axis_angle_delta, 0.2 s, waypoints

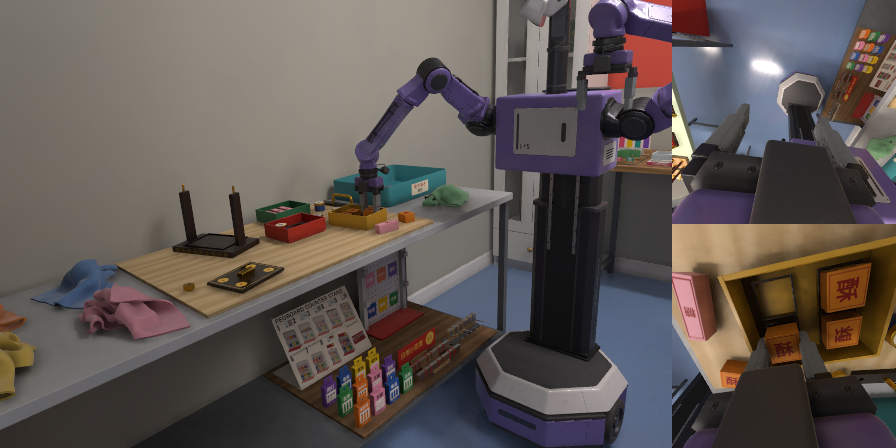R 418 -492 60, 0 0 -100, 15 -99 0, 42. L 350 240 409, 0 0 -100, 0 -100 0, 94. Base. Camera 1661 660 510, -65 -70 -28, -72 69 -8

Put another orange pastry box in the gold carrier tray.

right position: 0.0 0.0 -1.1; rotation: -0.54 -0.83 -0.11 0.2; gripper: 3.2
left position: 0.0 0.0 0.0
base: 0.0 0.0 0.0
